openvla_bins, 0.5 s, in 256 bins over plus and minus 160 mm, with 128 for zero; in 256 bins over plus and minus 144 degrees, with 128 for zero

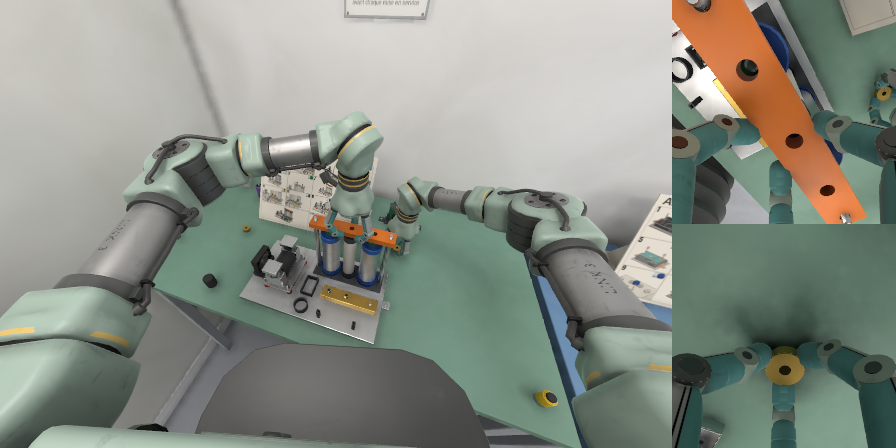R 211 83 778, 0 70 72, 95 23 -22, 21, tips 0 -19 146, 16 10 146, -16 9 146. L 37 17 555, 2 66 75, 32 -72 62, 40, tips 0 32 147, 21 -15 144, -21 -15 145. Base. Camera 1493, 0 -70 -72

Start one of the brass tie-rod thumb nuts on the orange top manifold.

128 128 128 128 128 128 12 128 128 128 128 128 128 128 128 128 128 133 134 128 128 128 45 128 128 128 128 128 128 128 128 128 128 128 128
